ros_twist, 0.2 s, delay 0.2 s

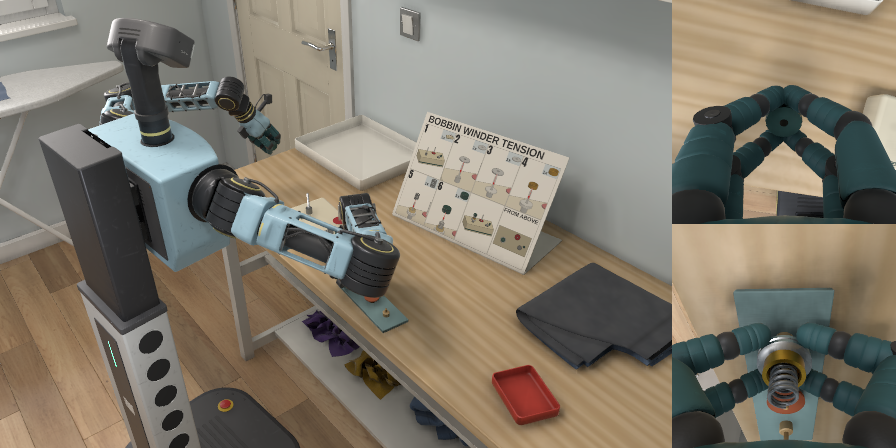R 368 -246 15, 0 0 -100, 98 -22 0, 15, tips 19 -16 109, 19 16 108, -19 15 108, -19 -16 108. L 495 237 177, 50 0 -86, 5 -100 3, 0, tips 19 6 131, 19 -6 131, -19 -6 131, -19 5 131. Base. Camera -474 -1162 1032, 54 63 -56, 74 -67 -5

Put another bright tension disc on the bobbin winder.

right_twist: {linear: {x: -0.002, y: -0.002, z: 0.025}, angular: {x: 0.00, y: 0.00, z: 0.00}}
right_gripper: {position: 0.012}
right_thumb: {thumb_x: 0.000, thumb_y: 0.005, thumb_z: 0.000}
right_index: {index_x: 0.000, index_y: 0.000, index_z: 0.000}
right_middle: {middle_x: 0.000, middle_y: -0.005, middle_z: -0.004}
right_ring: {ring_x: 0.000, ring_y: 0.007, ring_z: -0.004}
left_twist: {linear: {x: 0.000, y: 0.000, z: 0.000}, angular: {x: 0.00, y: 0.00, z: 0.00}}
left_gripper: {position: 0.000}
left_thumb: {thumb_x: 0.000, thumb_y: 0.000, thumb_z: 0.000}
left_index: {index_x: 0.000, index_y: 0.000, index_z: 0.000}
left_middle: {middle_x: 0.000, middle_y: 0.000, middle_z: 0.000}
left_ring: {ring_x: 0.000, ring_y: 0.000, ring_z: 0.000}
cmd_vel: {linear: {x: 0.000, y: 0.000}, angular: {z: 0.00}}
